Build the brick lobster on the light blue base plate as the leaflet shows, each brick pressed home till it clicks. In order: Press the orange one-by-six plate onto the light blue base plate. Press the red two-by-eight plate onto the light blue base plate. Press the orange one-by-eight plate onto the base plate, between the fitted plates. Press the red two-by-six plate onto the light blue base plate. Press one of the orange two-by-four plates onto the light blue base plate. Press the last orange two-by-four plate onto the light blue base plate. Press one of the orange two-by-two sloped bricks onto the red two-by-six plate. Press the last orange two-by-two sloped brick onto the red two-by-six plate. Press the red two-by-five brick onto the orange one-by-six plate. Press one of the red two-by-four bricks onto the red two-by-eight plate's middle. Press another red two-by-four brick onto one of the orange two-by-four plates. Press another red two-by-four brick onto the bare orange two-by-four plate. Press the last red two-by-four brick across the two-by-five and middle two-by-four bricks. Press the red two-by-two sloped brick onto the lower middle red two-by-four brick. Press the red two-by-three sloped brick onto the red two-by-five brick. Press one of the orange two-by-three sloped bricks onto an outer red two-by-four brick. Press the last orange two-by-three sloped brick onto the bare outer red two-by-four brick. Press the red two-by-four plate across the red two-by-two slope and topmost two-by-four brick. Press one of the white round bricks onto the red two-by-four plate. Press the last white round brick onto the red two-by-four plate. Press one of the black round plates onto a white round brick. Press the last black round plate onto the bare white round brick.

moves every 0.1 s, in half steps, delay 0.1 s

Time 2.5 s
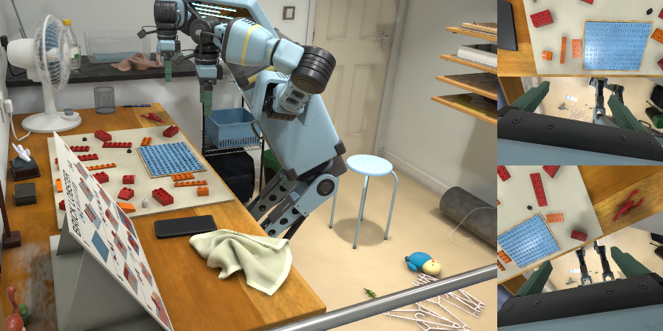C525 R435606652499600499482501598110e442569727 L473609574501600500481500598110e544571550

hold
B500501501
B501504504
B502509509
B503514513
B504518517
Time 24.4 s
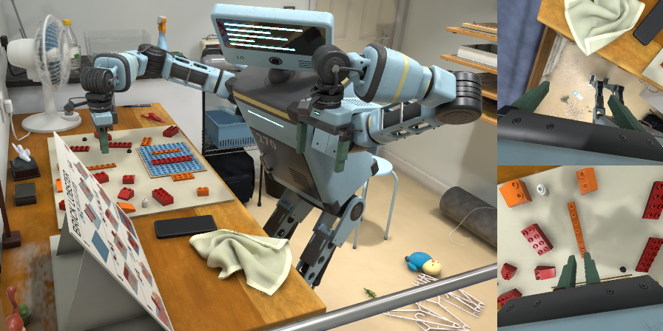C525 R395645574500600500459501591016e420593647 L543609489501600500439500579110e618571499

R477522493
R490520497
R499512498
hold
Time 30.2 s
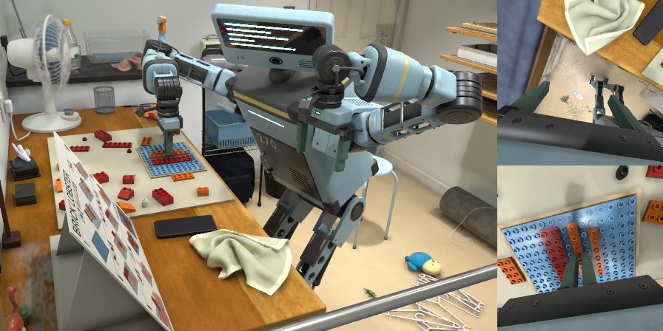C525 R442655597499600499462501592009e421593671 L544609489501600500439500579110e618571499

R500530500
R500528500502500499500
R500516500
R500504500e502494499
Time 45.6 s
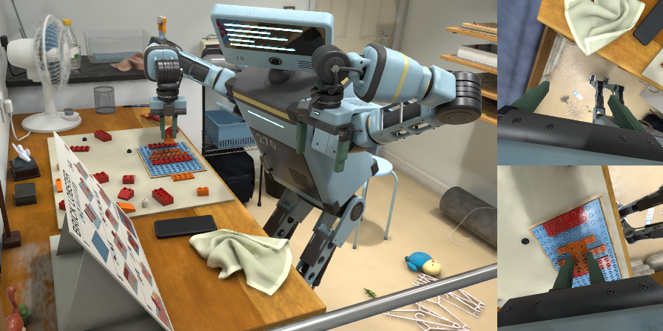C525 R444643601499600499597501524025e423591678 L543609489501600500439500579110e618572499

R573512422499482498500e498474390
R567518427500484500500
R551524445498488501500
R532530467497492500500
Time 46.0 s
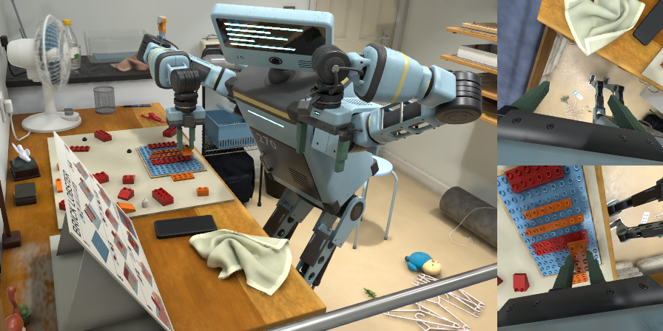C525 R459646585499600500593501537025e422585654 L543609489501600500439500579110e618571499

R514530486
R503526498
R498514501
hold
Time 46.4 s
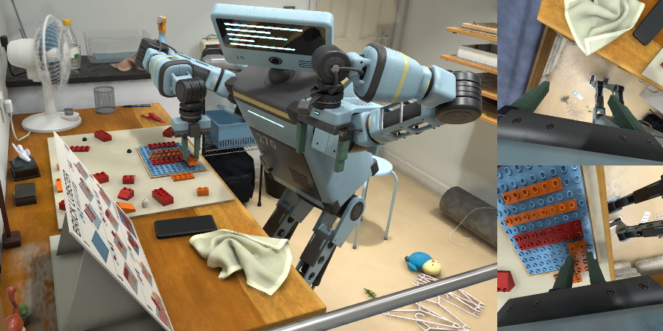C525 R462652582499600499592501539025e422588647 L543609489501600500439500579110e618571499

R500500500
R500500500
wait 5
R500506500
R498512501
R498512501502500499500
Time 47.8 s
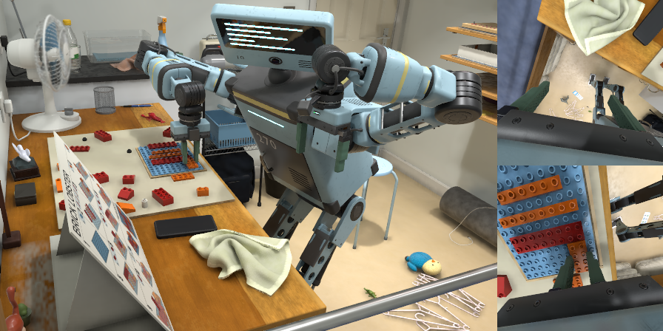C525 R461655582500600499592500539025e421589647 L543609489501600500439500579110e618571499

R501520502
R501528502e499504496
R501534502e498508494
hold
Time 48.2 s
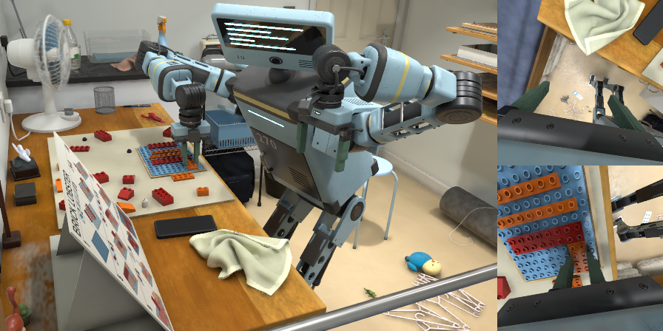C525 R461656582499600499592501538025e421589647 L543609489501600500439500579110e618571499

R501528502
R501516502502500499500
R501504502
R500500500
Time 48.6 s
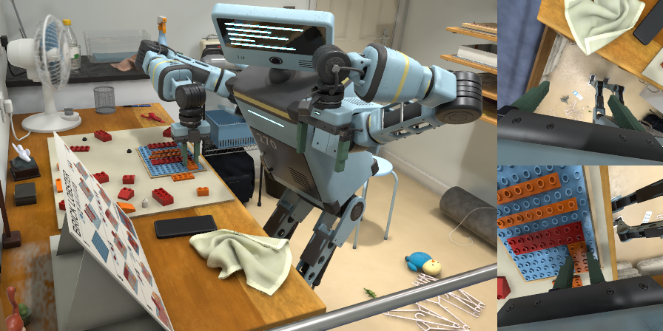C525 R462656582499600498592501538025e421589647 L543609489501600500439500579110e618571499

hold
hold
hold
R500500500500500500510
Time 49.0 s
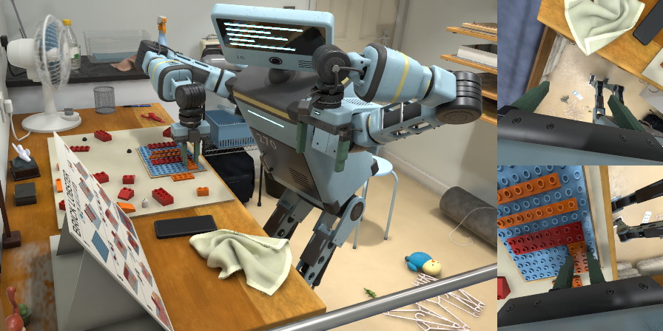C525 R461656582499600499592501538025e421589647 L543609489501600500439500579110e618571499

R500500500500500500508
hold
hold
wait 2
R500476497500508500500
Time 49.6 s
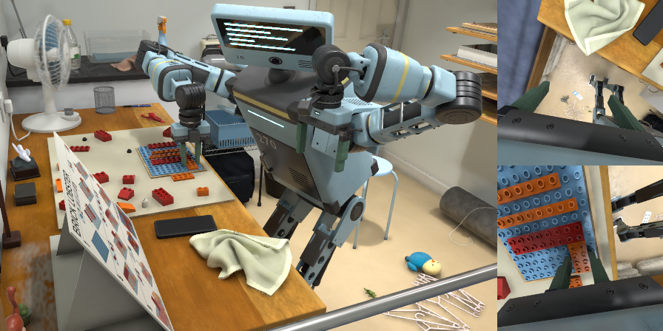C525 R461656582499600499592501538033e421589647 L543609489501600500439500579110e618571499

R499454493500518500500
R496456482500538500500
R494470477500556500500e513472487
R493480472500566500500e515472483
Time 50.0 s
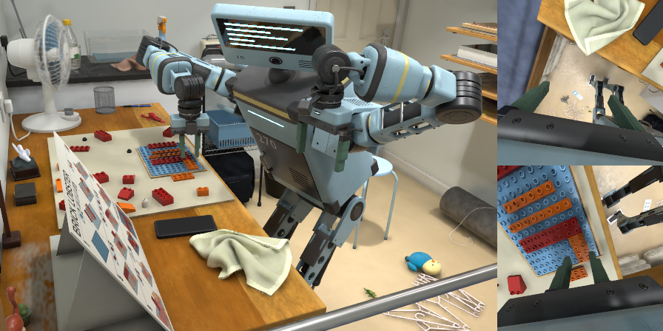C525 R461648580500600499598501518033e423586647 L543609489501600500439500579110e618571499

R493488472500568500500e512480480
R495494471500566500500e513482477
R495494471500566500500
R493498472498566501500
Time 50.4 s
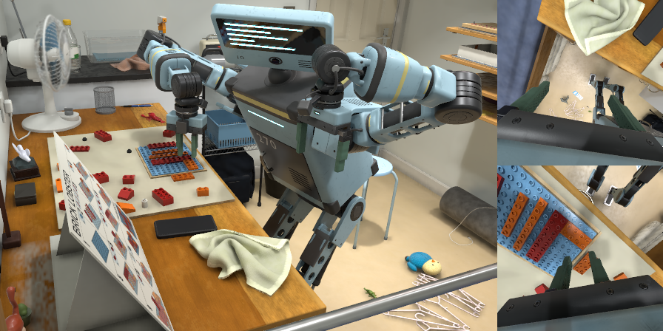C525 R460646573500600499595500469033e426581642 L543609489501600500439500579110e618571499

R493500472498566501500
R493502472500566500500
R495504471500566500500e514484476
R495510474500564500500e514486476
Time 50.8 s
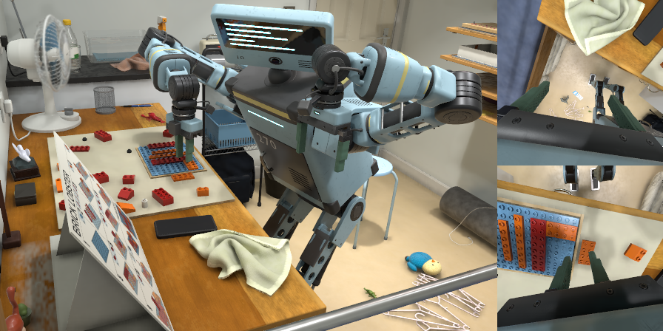C525 R458646567499600499568500427033e428578637 L543609489501600500439500579110e618571499

R494516477500558500500e511492479
R496522485500536500500
R498520494498514501500
R502512499
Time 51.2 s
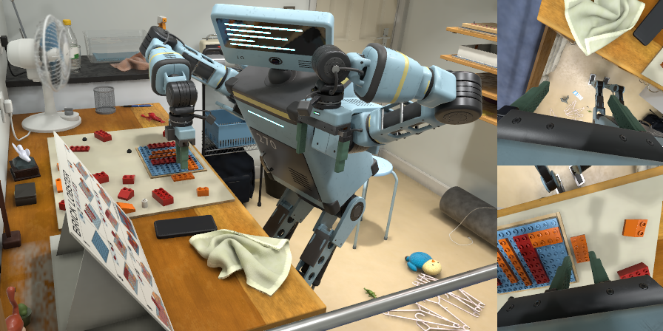C525 R457649563499600499540500408033e430576633 L543609489501600500439500579110e618571499

R501504502500500500500
hold
hold
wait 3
R502518499
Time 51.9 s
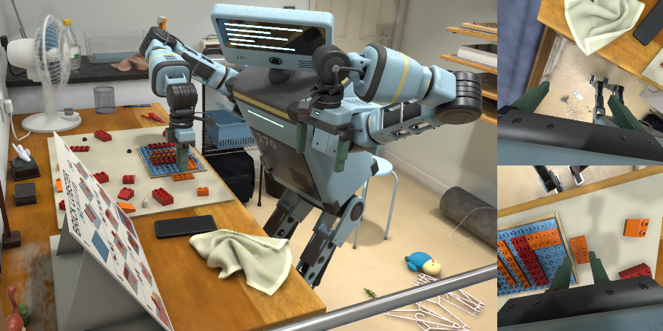C525 R458650563499600499539500408033e430577632 L543609489501600500439500579110e618571499

R502534499
R502534499
R500520500
R501512502
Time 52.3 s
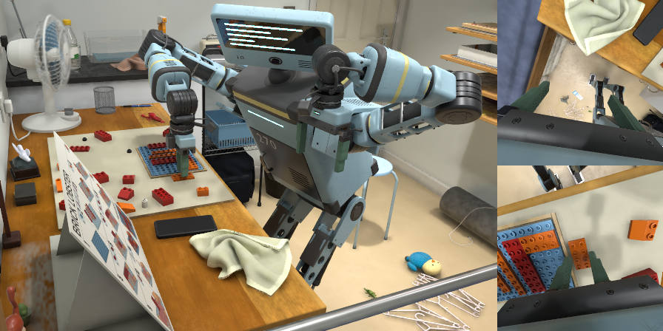C525 R458656563499600499539500408033e429579631 L543609489501600500439500579110e618571499

R500506500
hold
hold
R500500500500500500467
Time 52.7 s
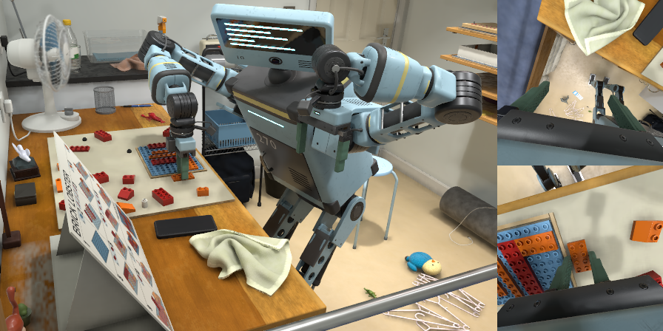C525 R458657563499600499539500408033e429580631 L543609489501600500439500579110e618571499

hold
hold
hold
hold
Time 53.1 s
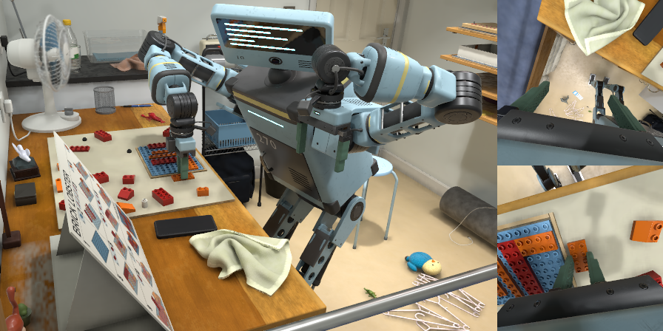C525 R458657563499600499539500408025e429580630 L543609489501600500439500579110e618571499

hold
R500476500
R498454501500496500500
R491448505499474498500
R480458510500452500500
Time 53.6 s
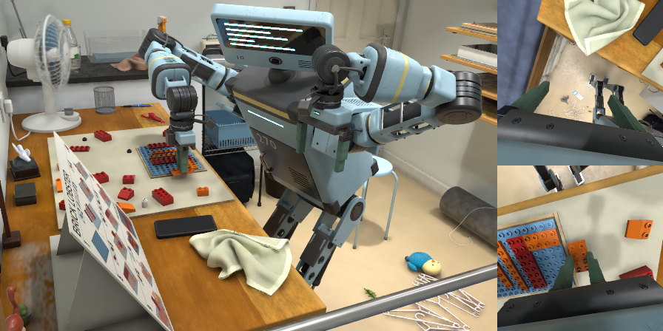C525 R457651563499600499542499409025e430578632 L543609489501600500439500579110e618571499

R474472513502442499500
R474484513502438499500e489510521
R476490514500436500500e489510524
R476494514498436501500e487514523
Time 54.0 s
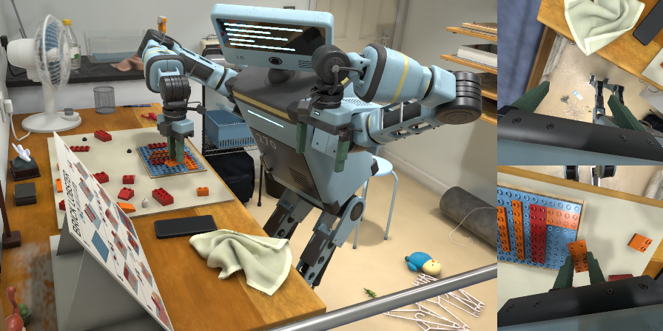C525 R452645566500600499577499436025e427579637 L543609489501600500439500579110e618571499

R474498515500436500500
R473500514500436500500
R474502513500436500500
R474504513501436502500
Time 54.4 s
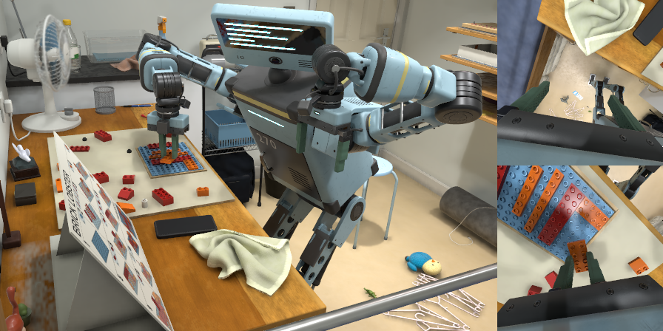C525 R447645569500600499598500479025e424583642 L543609489501600500439500579110e618571499

R474506513501436502500
R474510513500438500500e492514519
R479520512500448500500
R485528510500462500500
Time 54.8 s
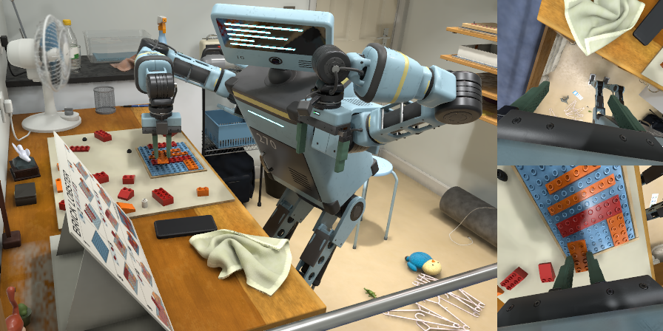C525 R441647572499600499597501525025e422588646 L543609489501600500439500579110e618571499

R494528505500478500500
R498522501
R500512500
hold
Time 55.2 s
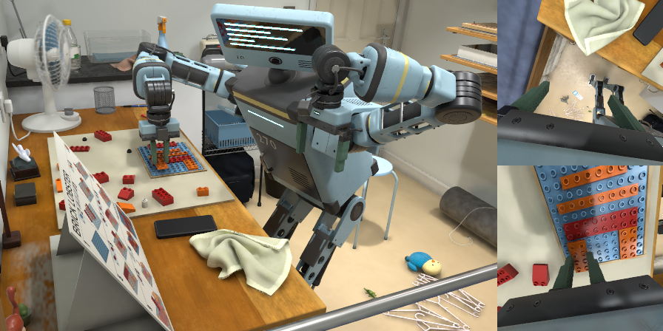C525 R440652573499600499592501538025e421591647 L543609489501600500439500579110e618571499

R500500500500500500500
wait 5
R499506498
R499512498
R499512498
R500508500
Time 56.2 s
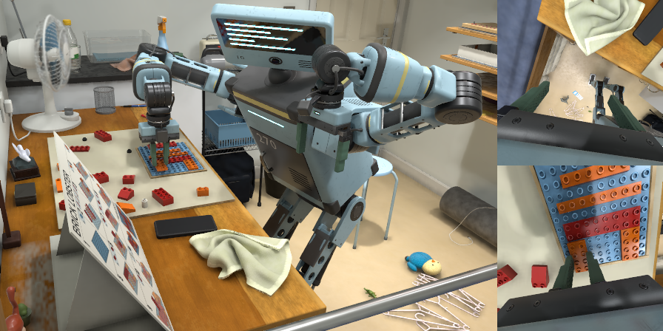C525 R439653572499600499592501538025e420592647 L543609489501600500439500579110e618571499

R500506500
R500508500
R500514500
R500520500
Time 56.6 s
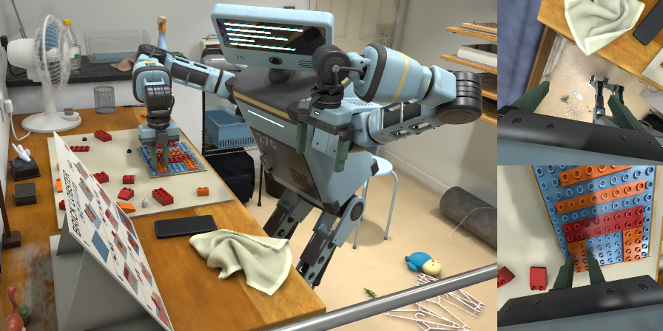C525 R439655572499600499592501538025e420593647 L543609489501600500439500579110e618571499

R500528500
R500534500
R500530500
R500528500
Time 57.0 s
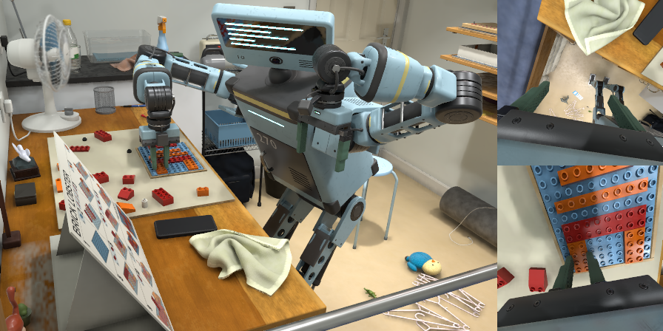C525 R439656572499600498592502538025e420593647 L544609489501600500439500579110e618571499

R500516500
R500504500
R500500500
hold
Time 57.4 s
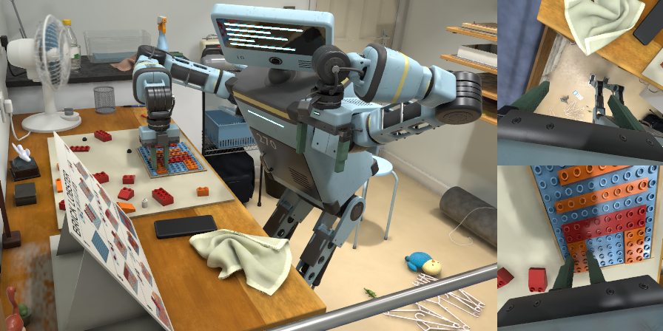C525 R439656572499600499592501538025e420594647 L543609489501600500439500579110e618572499

hold
hold
R500500500499500498510
R500500500499500498508
hold
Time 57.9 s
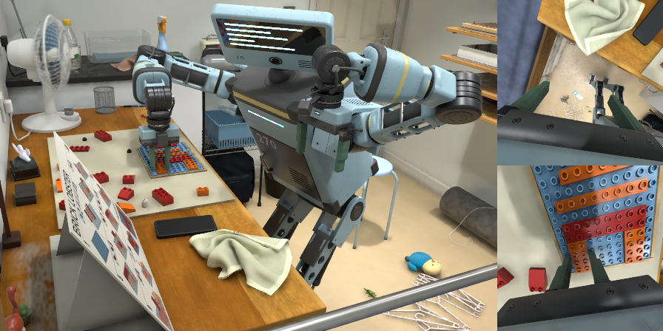C525 R439656572500600498592501538035e420594647 L543609489501600500439500579110e618571499

hold
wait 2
R495478507
R488456514
R480460526e505478532
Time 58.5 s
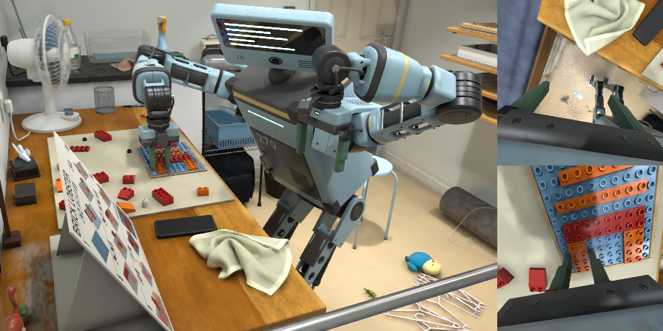C525 R439654573500600498592501538033e420593648 L543609489501600500439500579110e618571499

R474478535e502488539
R476488531e499502534
R483494521e499504521
R492498509
